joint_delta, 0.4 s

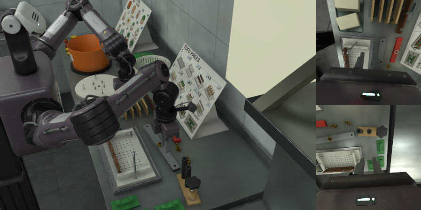R joints 147 51 -134 112 -81 31 -39, 438 -282 230, 0 1 -100, -1 -100 -1, 24. L joints 126 27 -113 115 -71 27 85, 413 79 180, 0 0 -100, 100 -2 0, 24. Torso joints 721. Base. Camera 124 -1076 1008, 28 77 -58, 94 -35 -2

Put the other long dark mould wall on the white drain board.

R499501500501501498501500 L502558409400493494320500 T502 B500500500
